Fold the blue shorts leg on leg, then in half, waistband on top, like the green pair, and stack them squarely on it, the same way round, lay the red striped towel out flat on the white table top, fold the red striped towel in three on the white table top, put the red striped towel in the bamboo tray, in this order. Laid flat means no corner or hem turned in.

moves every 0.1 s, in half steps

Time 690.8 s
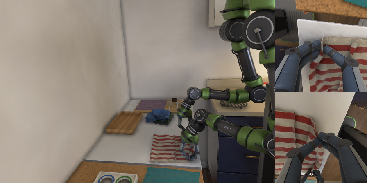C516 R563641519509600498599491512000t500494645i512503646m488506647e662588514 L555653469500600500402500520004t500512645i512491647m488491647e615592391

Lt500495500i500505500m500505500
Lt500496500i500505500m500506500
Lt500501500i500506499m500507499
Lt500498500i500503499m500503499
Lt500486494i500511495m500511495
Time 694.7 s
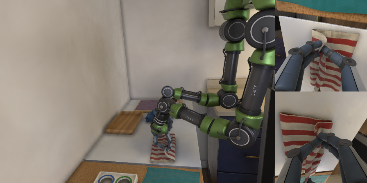C516 R534640525525597494596476517000t500494645i512503646m488506647e623594518 L525641474525597494405525517000t500507645i512494647m488496647e594594418

R473520504499500496500 L477518502499500494500
R475520504499500496500 L479518503499500496500
R479522505499498494500 L481520503499500496500
R479524503 L481520503499500496500
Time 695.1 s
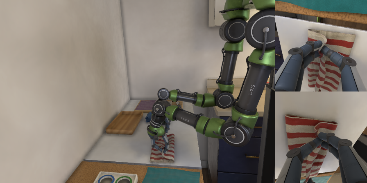C516 R530643526528596493595474517000t500494645i512503646m488506647e617594519 L522644474528596494405528516000t500507645i512494647m488496647e591593421

R483526503499498494500 L484522501499500494500
R486526502499498496500 L488522500499500494500
R489524502499498496500 L490520500
R492522501499500496500 L494520499499500496500
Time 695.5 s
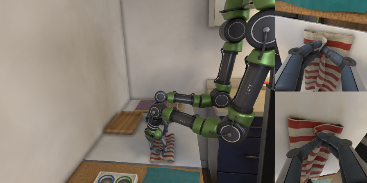C516 R528647526530595493594471519000t500494645i512502646m488506647e613594520 L519648475531595493406531516000t500507645i512494647m488496647e588592423

R494518501499500496500 L496518499
R496518499 L496514499499498496500
R498516500 L498512500
R498514498498498498500 L498510500
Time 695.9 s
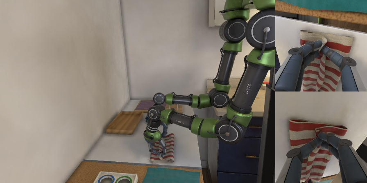C516 R527650526532594492593470519000t500494645i512502646m488506647e611593520 L519650475533594493407533515000t500507645i512494647m488496647e586592424

R500510498 L500510500500500498500
R500506498
L502504498
hold
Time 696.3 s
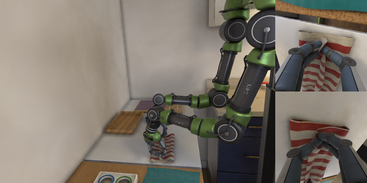C516 R527651526533594492593469520000t500494645i512502646m488506647e611593520 L519651475533594493407534515000t500507645i512494647m488496647e585591424

R502500500
hold
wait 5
R504498501501500504500t500525484i500480488m500479488 L502498500501500506500t500475484i500522487m500520488
R504498501502500511500t500510493i500495495m500493495 L502498500502500511500t500490493i500507494m500505494
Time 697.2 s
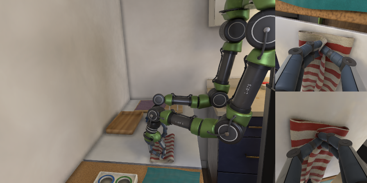C516 R527651526533594492593469520000t500494645i512502646m488506647e611593520 L519651475533594493407534515000t500507644i512494647m488496647e586591424

R504498503505500517500t500490499i500513499m500510499 L502498502503500517500t500509500i500490499m500488499
R504500503505500521500t500483501i500517500m500516500 L502498502505500521500t500516501i500484500m500482500
R502500502506500523500t500481502i500520501m500518501 L500500502504500525500t500519503i500482501m500481502
R500500502506500525500t500489502i500512501m500511501 L500500502506500525500t500511502i500490501m500489502
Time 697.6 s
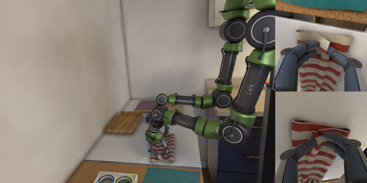C516 R527652527523597494596478519021t500480645i512517646m488519646e616594519 L518651475524597495404524516022t500520645i512481646m488481646e590593421

R496500501506500525500t500497501i500505501m500504501 L496500501506500525500t500503501m500497501
R496500501504500523500 L494500501506500523500
R492500501504500523500m500499500 L492500501505500521500
R492500501505500521500 L490502500505500521500i500501500
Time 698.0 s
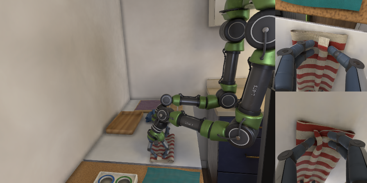C516 R526652527511599497598490519029t500477646i512522647m488523647e622594518 L517652476511599498402511516029t500523646i512477647m488478647e594594418

R489500502505500521500 L488500500505500519500
R489500502503500517500 L486500502505500519500
R487500504502500512500 L484498501
R485498506501500508500 L482500501502500511500
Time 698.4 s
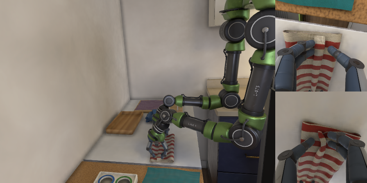C516 R524652528501600499598499519028t500477646i512522647m488522646e626595518 L515652476501600500401501517028t500523646i512478646m488478647e597594416

R483500505501500506500 L480500501
R481500507 L477500502
R479498507499502504500 L477498502499500504500
R478498509499500504500 L477498502
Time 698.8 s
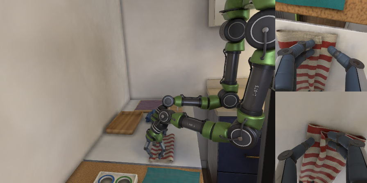C516 R521652529499600499598502519028t500477646i512522647m488522646e624594518 L511652476499600500401499517028t500523646i512478646m488478647e595594418

R479498507499500504500 L477498502501500504500
R479500507499500504500 L475498504
R479498507 L475498504501500504500
R479498507499500504500 L477500504
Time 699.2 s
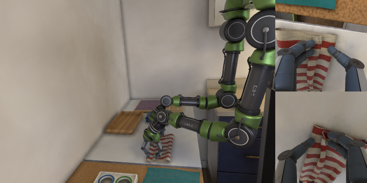C516 R517652530497600499598503518028t500477646i512522647m488522646e621594519 L507652477497600501401497517028t500523646i512478646m488478647e593593419

R481498507 L479500503
R483498505499500504500 L482498501502500502500
R483492505 L484492501
R485484504 L486484502
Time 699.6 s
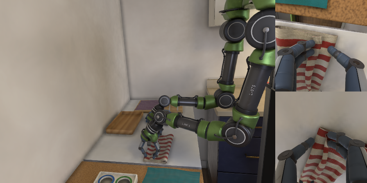C516 R514652531495600499598505518028t500477646i512522647m488522646e619594519 L504652477496600501401496517028t500523646i512478646m488478647e591593420

R488476502 L488476502500500502500
R489468502 L488468502
R490466500 L489466502
R492466501 L494466501
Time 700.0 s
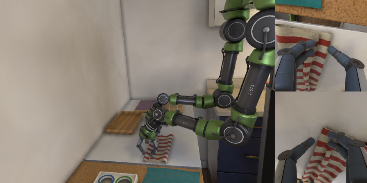C516 R512648532495600498598506518028t500477646i512522647m488522646e617594519 L501648478495600501402495517028t500523646i512478646m488478647e590593421

R496476499 L496476501
R498484500
hold
hold
